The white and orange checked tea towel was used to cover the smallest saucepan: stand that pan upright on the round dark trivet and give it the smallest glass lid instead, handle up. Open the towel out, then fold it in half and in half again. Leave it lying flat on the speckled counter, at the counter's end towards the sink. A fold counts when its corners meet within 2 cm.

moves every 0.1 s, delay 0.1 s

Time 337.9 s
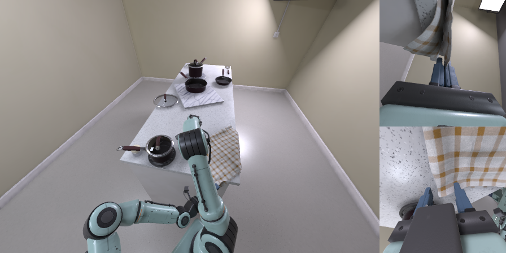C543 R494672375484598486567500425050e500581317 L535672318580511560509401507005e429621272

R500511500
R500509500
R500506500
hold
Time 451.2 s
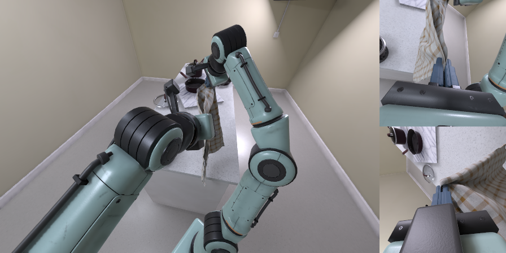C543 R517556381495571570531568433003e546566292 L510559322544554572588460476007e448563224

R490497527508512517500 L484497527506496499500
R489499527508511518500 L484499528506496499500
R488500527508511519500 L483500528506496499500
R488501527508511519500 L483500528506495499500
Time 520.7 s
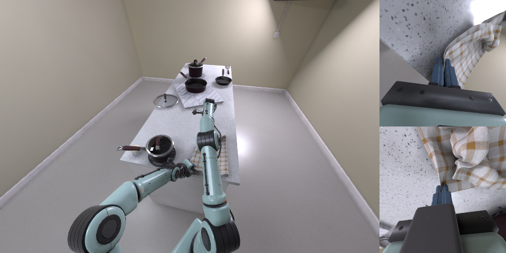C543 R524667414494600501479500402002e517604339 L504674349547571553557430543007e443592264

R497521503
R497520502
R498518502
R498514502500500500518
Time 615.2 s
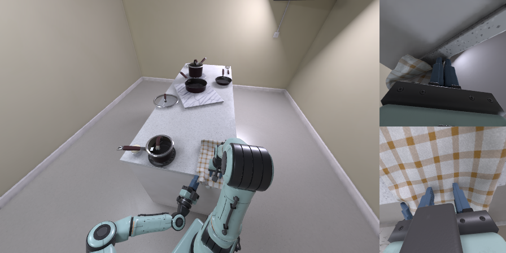C543 R535677335500600500598500479045e528561287 L510677334547490588437426525007e415655264

hold
hold
hold
hold
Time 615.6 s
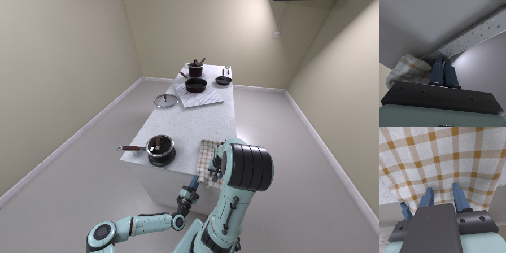C543 R535677335500600500598500479045e528561287 L510677334547490588437426525007e415655264

hold
hold
hold
hold
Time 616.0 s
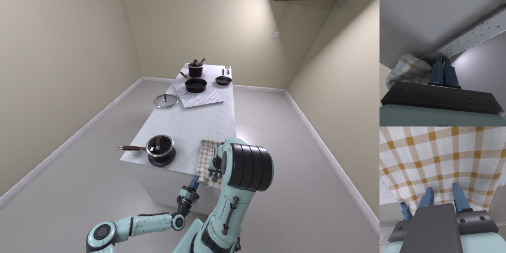C543 R535677335500600500598500479045e528561287 L510677334547490588437426525007e415655264

L501501500500500505500
L501499500501499509500
L502497500502499515500
L502495500504498519500
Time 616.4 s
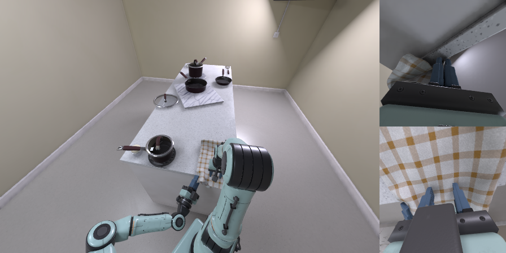C543 R535677335500600500598500479045e528561287 L510677334547492588440423524007e415653264

L503493499504498522500
L503492499505498522500e509466510
L502492499505498522500e510466509
L502493500505498522500e511468508
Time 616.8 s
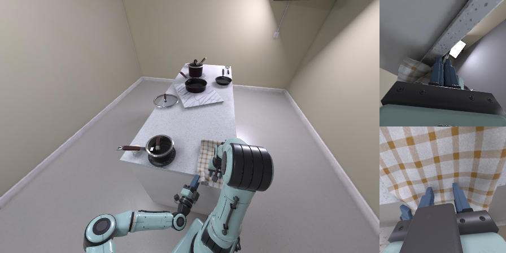C543 R535677335500600500598500479045e527561287 L511675333546499589462409519007e419640268

R500502501 L502494502504498519500
R501502504 L503496505503499516500
R502502510 L504497510502499512500
R503502516 L504498515501499509500
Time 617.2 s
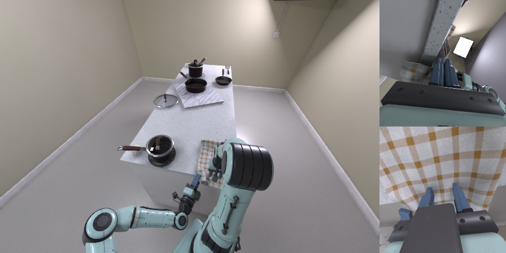C543 R535677335500600500598500479045e528561288 L511673334544505590483402513007e423631271

R504502519 L504499519500498508500
R504502520 L504499519500499507500
R505502520 L505499519500499507500
R504502520 L505499518500499507500
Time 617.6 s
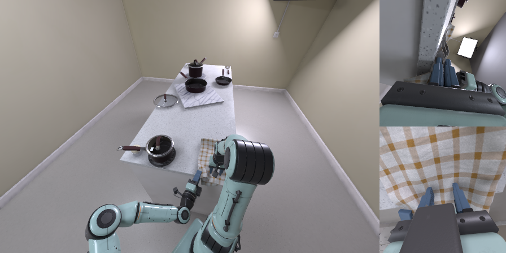C543 R536677341500600499598500479045e531563292 L513672340542508590492401513007e427627273

R504502520 L505499519501498507500
R504502520 L505500519501498507500e513494505
R505502520 L504500519501499507500e512495505
R505502519 L504500518500499507500e512494504
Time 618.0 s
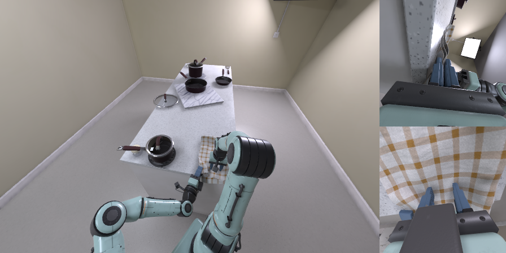C543 R537677347500600499598500479045e534564295 L514672346540510591499401512007e431624274

R504502518 L504499517500499507500e512493504
R504502516 L504499515500499506500
hold
L501500505
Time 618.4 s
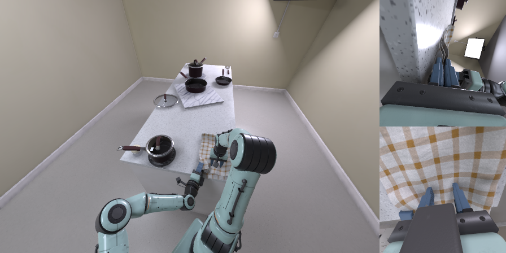C543 R539677353500600499598500479045e537567299 L516672352538513592507401511007e436622276

R500502502
hold
hold
R500495501 L500500500
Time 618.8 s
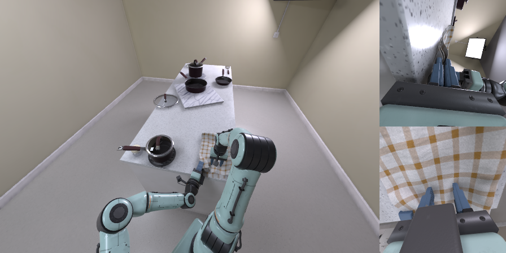C543 R539677354500600499598500479045e538567300 L516672353537513592508401511007e436622276

R500488501 L500499500500500501500
R500478501 L500498500
R499472501 L501497500
R498469503500500499500 L501497500501500501500
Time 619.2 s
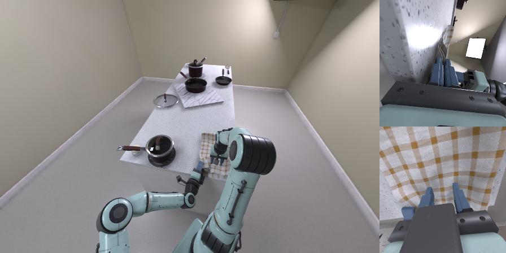C543 R539671354500600499598500479045e535565296 L516671352537514592509401511007e436621275

R495469507499500498490 L501496501501500502500
R489474517499500496500 L502494501500500503500
R482480527499500494492 L502491501500500504500
R477485534498500493500 L503490501500501504500
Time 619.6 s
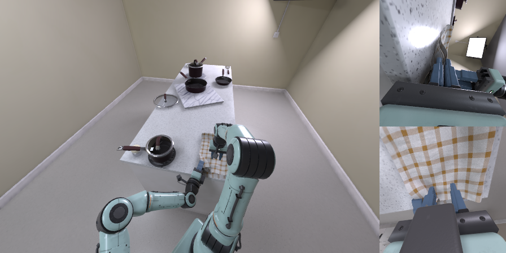C543 R536661359504600499598496479026e533564295 L516669353537514592511401511007e437619275

R475488537498500492491 L503490501500501505500
R474489538498500491500 L503489502500501505500
R473490536499500491494 L504487502500501505500
R471496530498500489500e509529542 L506485502500501506500e513477496
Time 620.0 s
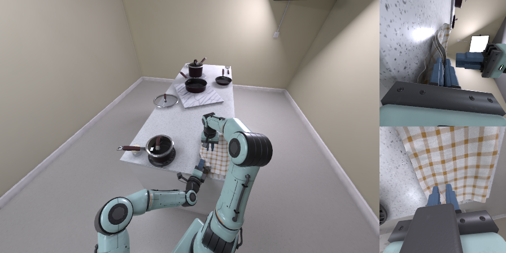C543 R527657371514599496597486480011e539571307 L517665353537516591517402510007e439614274

R471503522498500487500 L507483502500500508500e520469494
R471511514497500485500 L508481502500500509500e523466492
R472515508497500485496 L509481503499500510500e526466490
R473517504497500485500 L509481503499500509500e528466489
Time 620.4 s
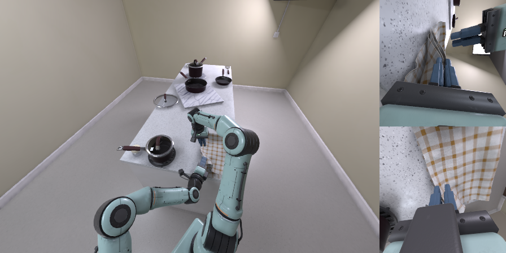C543 R517660377530595492593470480004e538581321 L520659354536520591526404510007e446603272

R474517503497499485500 L509481503500500509500e529467487
R478514503498499487500 L508484502500500507500e524474489
R483511502498500490500 L506488502500500506500
R490506501 L503493501
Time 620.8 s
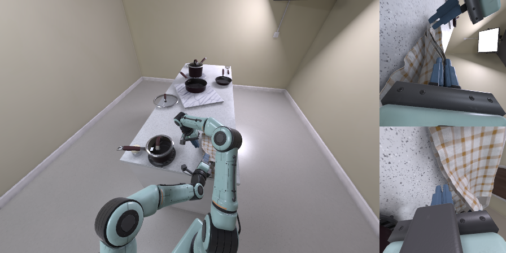C543 R509665378544589490587455482004e531590330 L523654355534523591535407511007e454594268

R495503500500500498505 L502496500
R499501500500500499505
R500501500500500500497
R501500500500500500500
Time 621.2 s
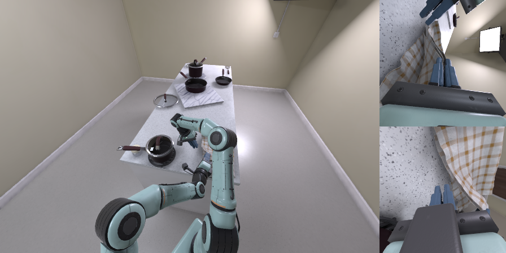C543 R508665378546588489586453482001e529591331 L523653355534524591536407511007e455593268

hold
hold
R500500500
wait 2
R503499500499499497513
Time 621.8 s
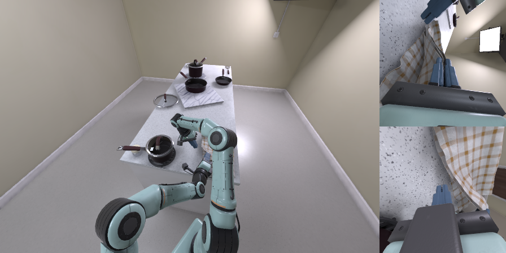C543 R508665378546588489586453482002e529591331 L523653355534524591536407511007e455593268

R508499499499499494538
R514498499498499490500
R518497498498499486533
R520496499497498484500
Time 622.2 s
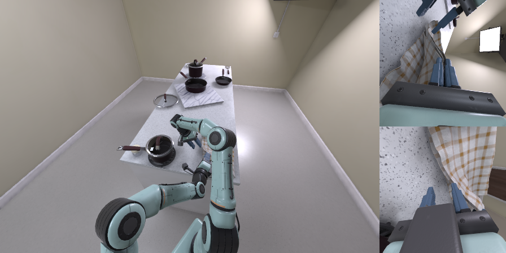C543 R512665378554583488581444484065e528592332 L523653355534524591536407511007e455593268

R521496498497498483515
R521498499497498484500
R520500498497498485500
R518504498498497487500
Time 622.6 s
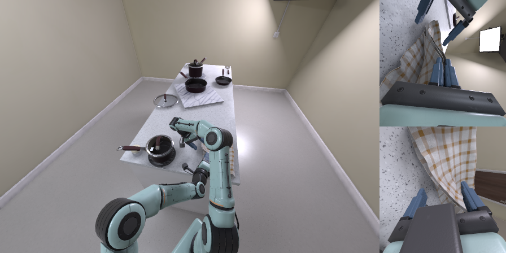C543 R518664378568572487571431487080e526594333 L523653355534524591536407511007e455593268

R516506498498497489500
R515506498499497492500
R514505498499498494500
R514503498499498495500
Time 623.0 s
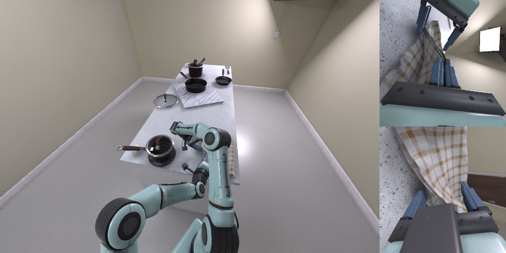C543 R525666377577562488562422491080e525596335 L523653355534524591536407511007e455593268

R514502498
R514501498500498498500
R514500498500498499500
R513499499500498498500
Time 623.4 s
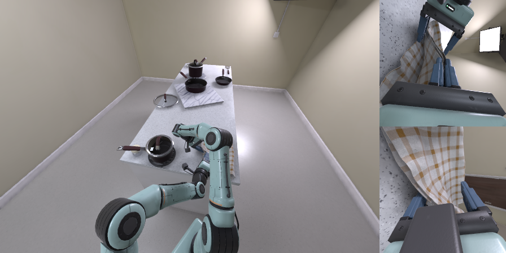C543 R529666376580560490559420493080e527595334 L523653355534524591536407511007e455593268

R511500499
R507500500500499499500
R504500500
hold
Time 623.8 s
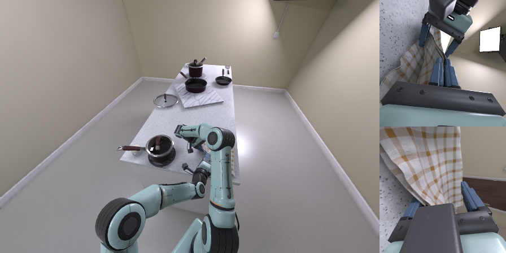C543 R532666376581559491558419494080e528594333 L523653355534524591536407511007e455593268

hold
hold
R500500503500499499500 L499501500
R500500507 L499502499
R500500511500498498500e500508505
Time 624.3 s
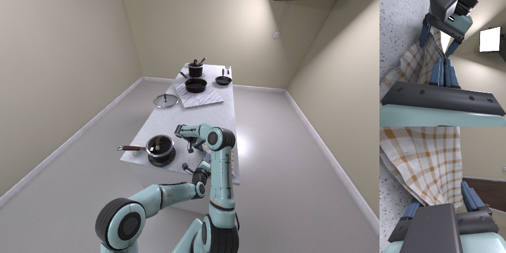C543 R532666377581558491558419494080e528594333 L523653355534524591536407511007e455593268

R500500513500498498500 L499503499
R500500514500497498500
R501500514500497498500 L500503499
R501499514500497498500 L500503499
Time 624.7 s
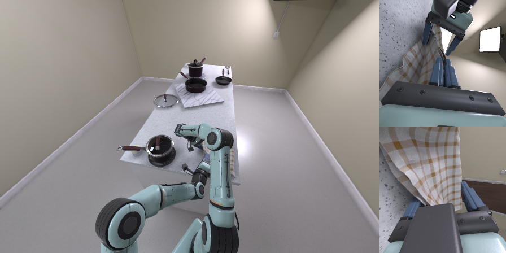C543 R533666381582556494556417496080e527597335 L523654355534524591536407511007e455593268

R501500514500497498500 L500503499
R501499515 L500503499
R500500514500497499500 L499502499
R500499514500497499500 L499502499
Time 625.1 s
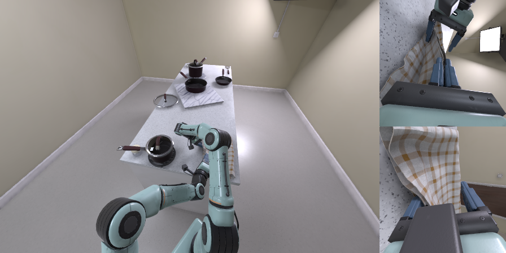C543 R533666386584555496555416498080e526599337 L523655354534524591536407511007e455594268

R500500514500497498500 L499502499
R500499513500497498500 L500502499
R501500512 L500502499
R501500508500498499500
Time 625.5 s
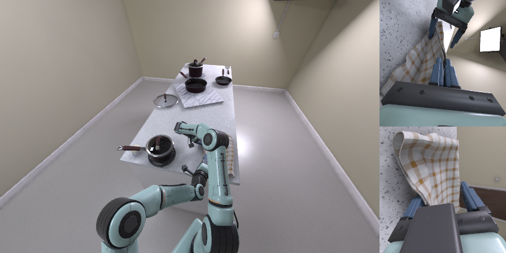C543 R533666390585553499553415500080e524602338 L523656354534524591536407511007e455594268

L500501500
hold
hold
hold
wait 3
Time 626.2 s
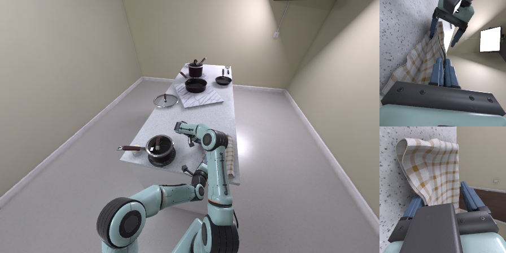C543 R533666391585553499553415500080e524602338 L523656354534524591536407511007e455594269

R500500503 L500501499
R500500507500499500500 L499502499
R501500511500498499500 L499503499
R501500513500497499500 L499504499
R501500513 L500504499
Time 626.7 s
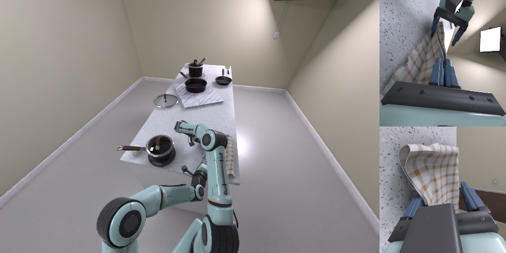C543 R533666394585552501552415501080e523604339 L523657354534524591536407510007e455595269

R501500514500498499500 L500505499
R501500513500498499500 L500504499
R501500511500498499500 L499504499
R500500507
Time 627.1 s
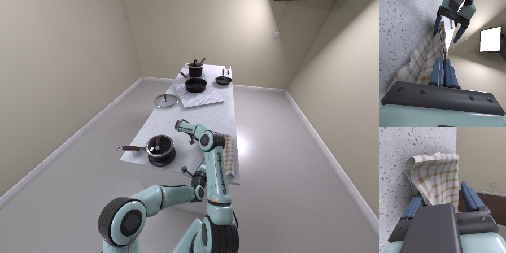C543 R534666399586551503551414503080e522606340 L522658353534523591536407510007e455595269

hold
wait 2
R500501501
hold
R500503500
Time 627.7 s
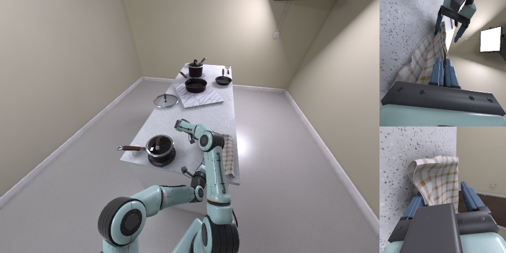C543 R534666400586551503551414503080e521607340 L522658353534524591536407511007e454596269

R500504500500499500500
hold
R501503500
hold
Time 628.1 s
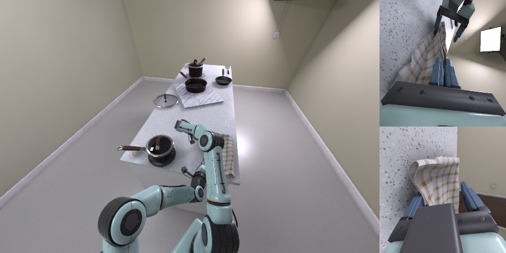C543 R534667400586551504551414503079e521607340 L522658353534524591536407510007e454596269

hold
R501503501 L500501500
R501503503 L500502500
R501503505
R501503507 L500503500
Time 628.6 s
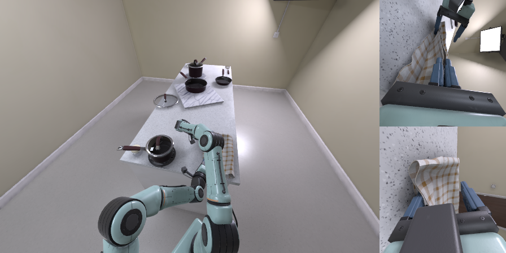C543 R534667401586551504551414503079e521607341 L522659353534524591536407510007e455596270

R501503508 L500503500
R501503508 L500504499
R501502509 L500503500
R500502509 L499503500
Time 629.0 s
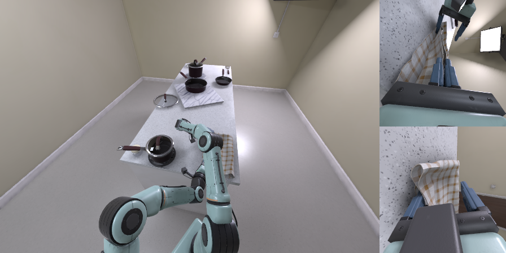C543 R534667403586551504551414503079e521609341 L522660353534524591536407511007e455596270

R500502509 L499503500
R500502508 L499503500
R501502508 L500504499
R501502508
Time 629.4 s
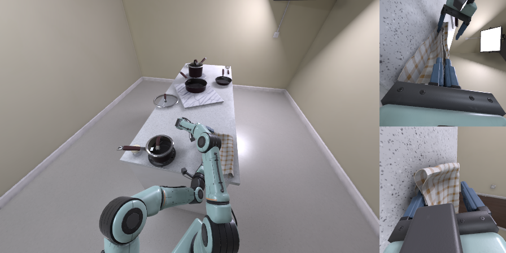C543 R534667406586551504551414503079e519611342 L522661353534523591536407510007e454597270

R501502508 L500503500
R500502506 L500502500
R500502504 L500502500
hold
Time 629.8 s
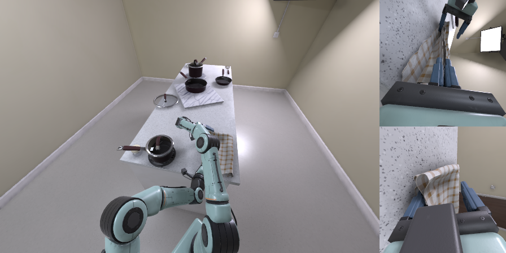C543 R535667408586551504551414503079e518613343 L522661353534523591536407510007e455597271

hold
hold
R500502501 L498502500
R500502502 L497504500500500499500
L495506501499499498500
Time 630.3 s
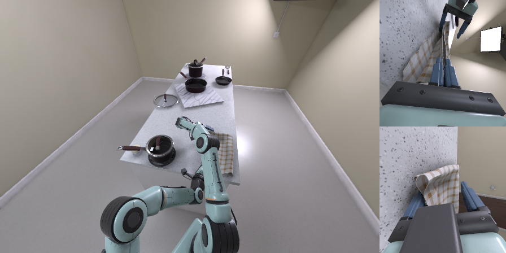C543 R535667408586551504551414503079e518613343 L522662352534523591536407510007e454598271

R500502503 L494507501499499497500
R500502503 L493507501500499497500e490509504
R500502503 L493508500500499497500
L493508500500499497500
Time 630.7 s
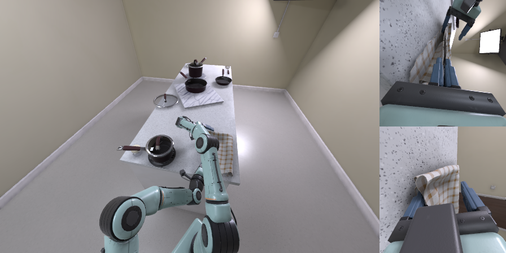C543 R535667408586551504551414503079e517614343 L520664353533523591533406511007e453599271

R500502502 L494508500500499496500
R500502502 L495508500500499496500
R500502503 L495509500500499496500
L496509500499499496500
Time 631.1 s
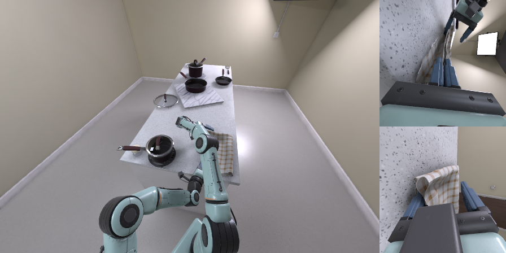C543 R535667409586551504551414503079e517615343 L517667353533521592528405512007e449604273

R500502503 L496510500499498496500
L496508500499498496500
L497508500500498497500
hold
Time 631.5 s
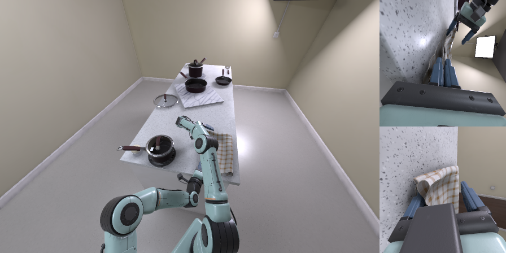C543 R535667410586551504551414503079e517615344 L516670352532521592524404513007e449606274

L499503501
hold
hold
L500500500
